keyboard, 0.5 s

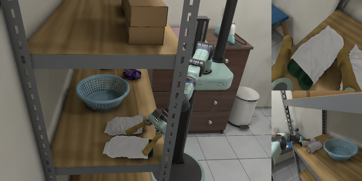R 29 620 634, -75 48 -46, -53 -1 85, 100. Camera 673, 2 53 85, 100 -4 0

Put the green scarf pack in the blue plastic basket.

> a4 f26 k1 j1
